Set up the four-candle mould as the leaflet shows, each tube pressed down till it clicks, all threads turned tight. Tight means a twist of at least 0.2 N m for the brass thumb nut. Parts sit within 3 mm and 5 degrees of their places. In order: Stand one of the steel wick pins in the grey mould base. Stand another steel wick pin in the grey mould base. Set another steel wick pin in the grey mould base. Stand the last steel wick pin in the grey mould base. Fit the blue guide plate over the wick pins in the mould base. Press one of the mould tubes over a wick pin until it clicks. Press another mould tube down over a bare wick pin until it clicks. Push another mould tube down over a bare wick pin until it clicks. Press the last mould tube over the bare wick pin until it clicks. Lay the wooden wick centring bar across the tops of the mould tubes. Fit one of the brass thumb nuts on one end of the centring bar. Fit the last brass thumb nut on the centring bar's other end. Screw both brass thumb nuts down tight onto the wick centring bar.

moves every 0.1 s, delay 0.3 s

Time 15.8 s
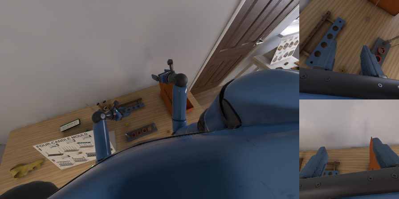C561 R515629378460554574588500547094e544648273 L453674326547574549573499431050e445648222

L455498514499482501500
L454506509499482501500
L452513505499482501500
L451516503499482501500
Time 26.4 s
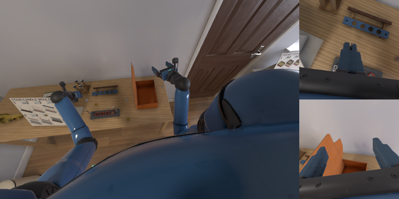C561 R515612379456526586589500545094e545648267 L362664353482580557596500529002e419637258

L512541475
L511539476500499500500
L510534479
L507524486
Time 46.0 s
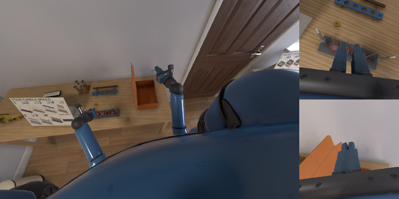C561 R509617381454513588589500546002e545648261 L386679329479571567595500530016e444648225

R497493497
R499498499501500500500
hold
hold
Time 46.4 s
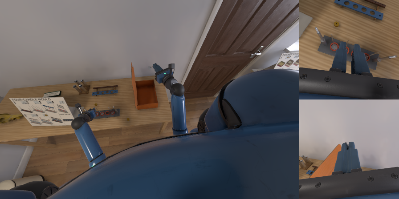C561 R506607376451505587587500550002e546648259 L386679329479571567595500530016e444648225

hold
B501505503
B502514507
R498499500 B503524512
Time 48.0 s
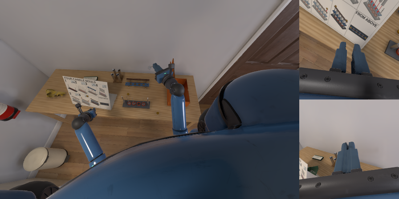C561 R506607376451505587587500549002e550648259 L386679328478571567595500530016e448648226

B504530515
B503520511
B501510506
hold
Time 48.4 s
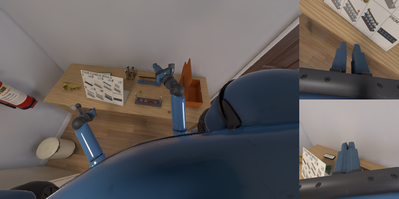C561 R507607376451505587587499549002e549648259 L386680329479571567595500530016e447648225

hold
hold
hold
hold
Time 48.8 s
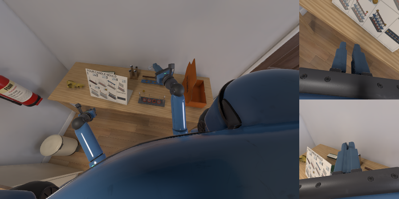C561 R506607376451505587587500549002e546648259 L386679329479571567595500530016e445648224

R497499499500500500500
hold
hold
hold
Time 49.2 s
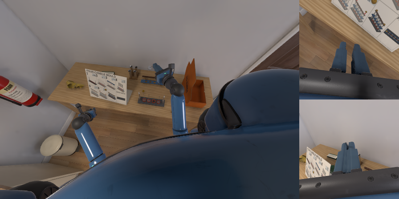C561 R506607376451505587587500549002e546648259 L386679329478571567595500531016e444648224

R502506500499500499500
R500514500497500498500
R500525500494500497500
R500535499492500496500
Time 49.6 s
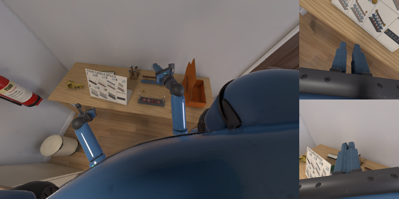C561 R506608376451505587587500549002e545648259 L386679329478571567595500530016e444648224

R501546499490500495500
R502553499489500494500
R503555500488500493500
R503555499488499493500
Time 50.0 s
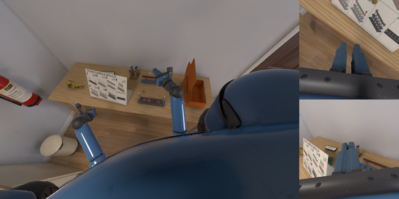C561 R507621376451516586587500549002e546648256 L386679329478571567595500531016e445648224

R502555499488499493500
R502555499488500493500
R502554499488500493500
R503554498488499493500
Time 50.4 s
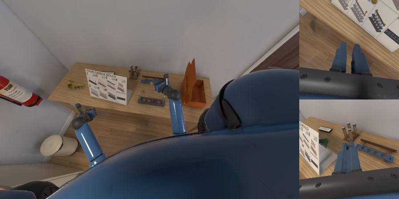C561 R507645375453536581586500550002e546647253 L386679329478571567595500531016e444648224

R503554498488499493500
R503553498488499493500
R502546498489499494500
R502539498491499495500
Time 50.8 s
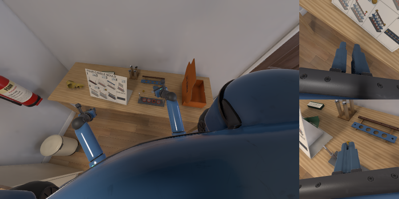C561 R509670375457555572586500551002e547648254 L386679329478571567595500531016e444648224

R502528498494499496500
R501516499496500497500
R501507499
hold
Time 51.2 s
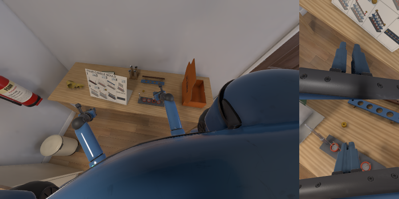C561 R509689374462568562585500552002e546648259 L386679328478571567595500531016e444648224

hold
hold
R500503500
R499506500
R499510500
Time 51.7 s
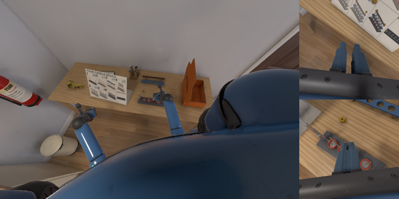C561 R510692374463570561585500552002e546648260 L386679329478571567595500531016e444648224

R500514500
R500515500
R500513500
R500511500
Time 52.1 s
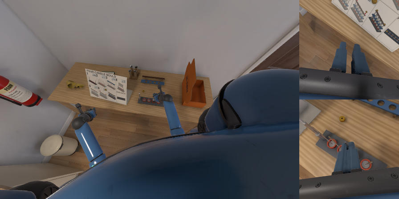C561 R509695374463570561585500552002e546648260 L386679329478571567595500531016e444648224

R500509500
R500507500
R500504500
hold
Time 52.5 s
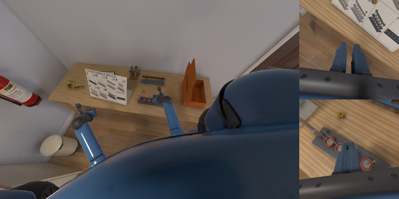C561 R509701374463570561585500552002e545648261 L386679329478571567595500531016e444648224

hold
hold
R500500499500500500514
hold
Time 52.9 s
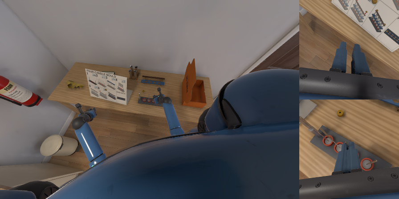C561 R509703374463570561585500552002e545648261 L386679329478571567595500531016e444648224

hold
hold
hold
hold
hold
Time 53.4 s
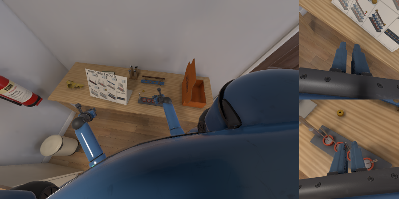C561 R509703374463570561585500552016e545648261 L386679329478571567595500531016e444648224

hold
R501497498
R503495496
R505492493
R506487490
R509482487500499500500
R511478487499498500540
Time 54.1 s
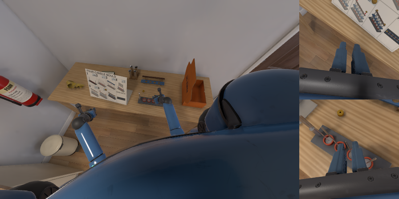C561 R510702373463570561585500552016e546648260 L386679328478571567595500531016e444648224

R514474490499498499540
R516470494499496499540
R520470498497494499540
R523473502496492498540
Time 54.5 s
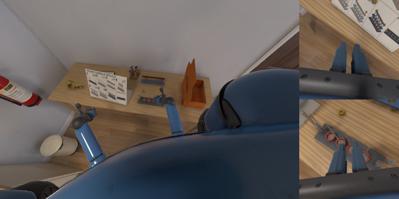C561 R514695368462571560585500553016e546648254 L386679329478571567595500530016e444648224

R523480503497492497529
R520486503497492498500
R515493502498494499500
R511498502499496499500
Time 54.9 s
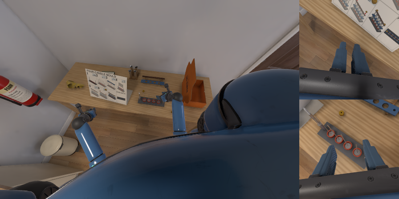C561 R522682367459574554580500560056e545648256 L386679329478571567595500530016e444648225

R506500501499498499500
hold
hold
hold
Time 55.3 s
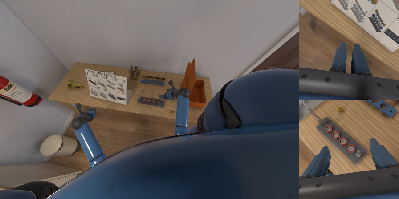C561 R529679368456576548574500567082e544648262 L386679328478571567595500530016e444648224

hold
B501500501
B505498503
B510495506
B516493510
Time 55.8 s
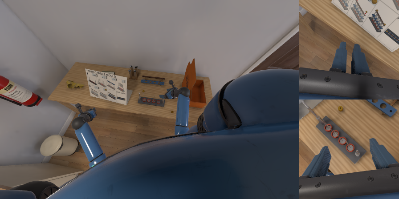C561 R530679368456576547574500568082e545648262 L386679329478571567595500531016e444648224

B521491513
B526489515
B529487517
B532486520
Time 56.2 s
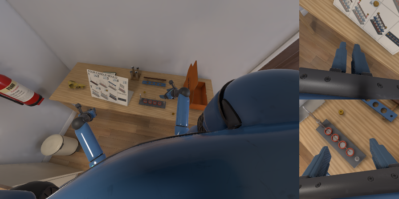C560 R530678368456576548574500568082e545648262 L386679329478571567595500531016e444648225

B535484522
B537484523
B538483523
B539483523
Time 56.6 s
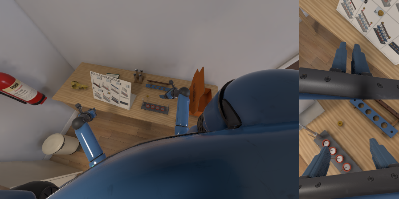C561 R530679368456576547574500568082e545648260 L386679329478571567595500531016e444648223

B539483524
B537484523
R499499499 B535485521
B532486520
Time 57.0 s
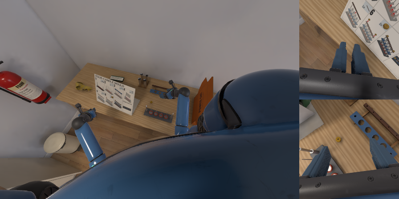C561 R530679368456576547574500568082e545648260 L386679329478571567595500531016e444648222

B529488518
B525489515
B520491513
B515493510
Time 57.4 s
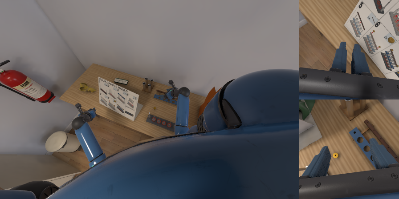C561 R530679367456577547574500568082e545648260 L386679328478571567595500531016e444648223

B510495506
B505497503
hold
hold
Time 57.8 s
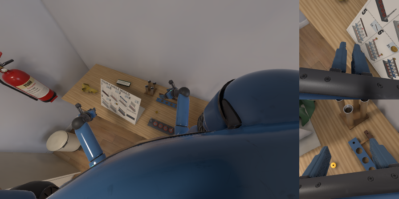C561 R530679367456577547574500568082e545648261 L386679328478571567595500530016e444648223

hold
hold
hold
R502503501499499499500
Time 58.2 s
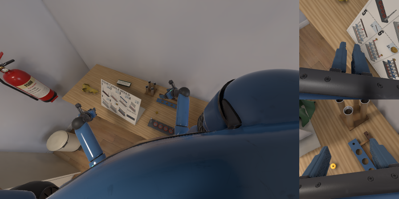C561 R530678368456576547574500568082e544648263 L386679329478571567595500531016e444648225

R504505500497498497500
R507509499495497495500
R510513499493495492500
R512517499491494490500
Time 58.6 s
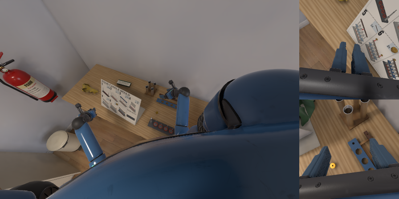C561 R530679368457578546573500569082e545648262 L386679328478571567595500531016e444648224

R514520499490493489500
R515521499490492488500
R515519499491492487500
R515518498491491488500
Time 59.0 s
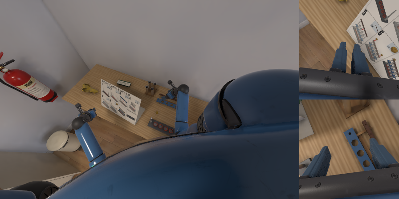C561 R535686367464587533567499574082e545648269 L386679329478571567595500531016e444648225

R515518498491491488500
R516518499491491487500
R515518499491491488500
R513516500493492489500
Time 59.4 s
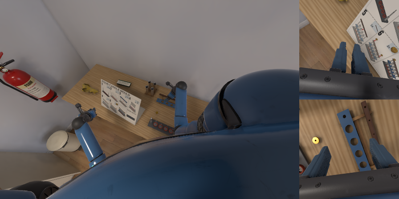C561 R542695367478596516556499583082e546647277 L386679328478571567595500531016e444648224

R511513500494494490500
R508508500496496493500
R505505499498497496500
hold
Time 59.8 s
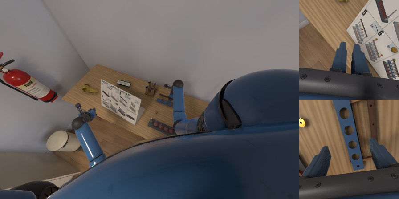C561 R548703367494600503545500589082e546646285 L386679328478571567595500531016e444648224

hold
hold
R500504500500500500480
R500509500500499500500
